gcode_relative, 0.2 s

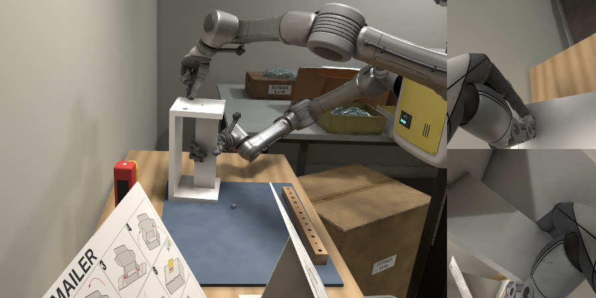R 700 -105 157, 3 100 -1, 100 -3 3, 20, tips 15 25 131, 23 67 131, 7 55 131, -10 65 130. L 747 -206 306, 23 14 -96, -34 94 6, 3, tips 16 -36 135, 17 -63 135, 7 -48 69, -11 -46 62. Base. Camera 805 1023 590, -13 -93 -35, -99 12 6

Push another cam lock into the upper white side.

T1 G91 G1 X0.0 Y0.0 Z0.0 A0.0 B0.0 C0.0 S5.3
T2 G91 G1 X-0.2 Y0.6 Z1.0 A0.0 B0.0 C0.0 S3.4
T2 M100 (index) 0.0 -1.0 0.0
